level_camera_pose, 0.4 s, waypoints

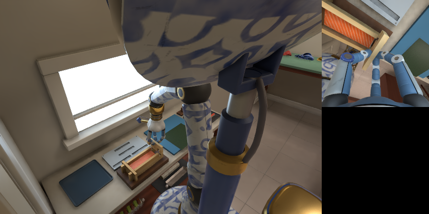R -34 669 719, -4 100 -3, 72 5 70, 6, tips 0 -18 146, 7 5 145, -5 5 146. Base. Camera 798, -1 54 84, 100 1 0
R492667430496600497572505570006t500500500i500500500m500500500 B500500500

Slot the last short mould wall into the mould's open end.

R492669430497600498572504569000t500511494i489492492m512492492
